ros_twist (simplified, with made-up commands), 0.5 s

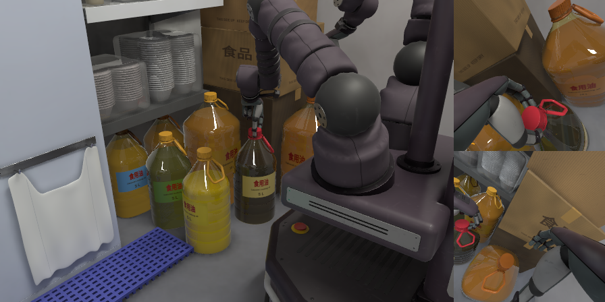R 449 -470 559, 0 0 -100, 99 -17 0, 114, tips 15 -24 137, 21 109 141, 4 109 141, -13 110 136, -28 111 118. L 591 -235 356, 0 2 -100, -50 86 2, 41, tips 13 -10 140, 24 -64 141, 6 -66 140, -9 -37 58, -23 -36 52. Camera -244 869 912, 60 -68 -42, -75 -66 -2

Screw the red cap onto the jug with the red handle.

right_twist: {linear: {x: 0.000, y: 0.000, z: 0.000}, angular: {x: 0.00, y: 0.00, z: 0.00}}
right_gripper: {position: 0.114}
right_thumb: {thumb_x: 0.000, thumb_y: 0.000, thumb_z: 0.000}
right_index: {index_x: 0.000, index_y: 0.000, index_z: 0.000}
right_middle: {middle_x: 0.000, middle_y: 0.000, middle_z: 0.000}
right_ring: {ring_x: 0.000, ring_y: 0.000, ring_z: 0.000}
right_little: {little_x: 0.000, little_y: 0.000, little_z: 0.000}
left_twist: {linear: {x: -0.001, y: 0.001, z: 0.004}, angular: {x: 0.02, y: -0.02, z: -0.78}}
left_gripper: {position: 0.026}
left_thumb: {thumb_x: 0.000, thumb_y: 0.000, thumb_z: 0.000}
left_index: {index_x: 0.000, index_y: 0.000, index_z: 0.000}
left_middle: {middle_x: 0.000, middle_y: 0.000, middle_z: 0.000}
left_ring: {ring_x: 0.000, ring_y: 0.000, ring_z: 0.000}
left_little: {little_x: 0.000, little_y: 0.000, little_z: 0.000}
